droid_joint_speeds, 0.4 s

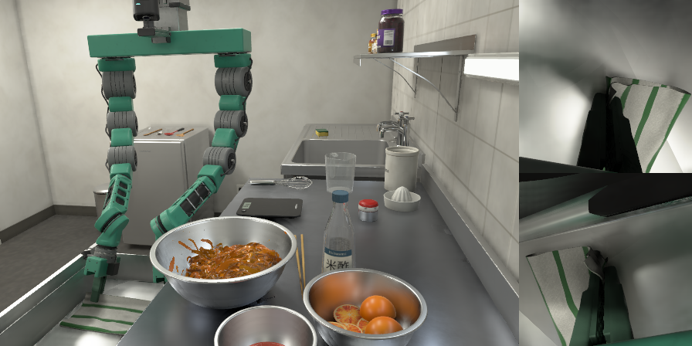R joints -20 18 14 46 142 71 -80, 591 -94 681, 39 -15 -91, -92 3 -40, 2. L joints -13 16 15 48 148 67 -94, 605 150 681, 40 11 -91, 92 -8 39, 3. Torso joints 465. Base. Camera 1532 564 1360, -95 -15 -27, -15 99 -3

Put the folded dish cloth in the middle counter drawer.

[0.00, -0.01, 0.01, 0.01, -0.02, 0.02, -0.01, 1.00, 0.00, -0.02, 0.01, 0.02, 0.00, 0.01, 0.00, 0.94, 0.000, 0.000, 0.000, 0.000]
